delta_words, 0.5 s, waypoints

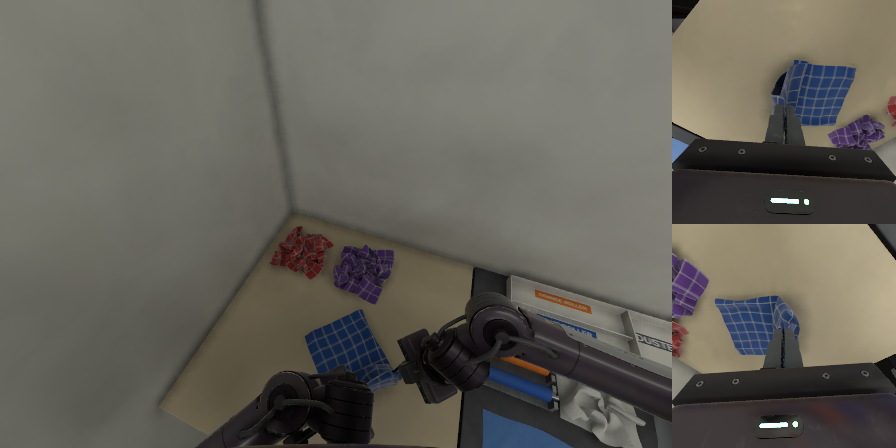R 147 640 159, -15 97 17, 36 22 -91, 2. L 18 640 103, 2 97 22, -43 -19 88, 2. Base. Head 0 49. Camera 1593, 0 75 66, 100 0 0

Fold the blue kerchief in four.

R left 12 up 34 away 27 tipaway 7 open 1 L left 13 up 34 away 27 ccw 6 tipright 6 open 2 B500500500
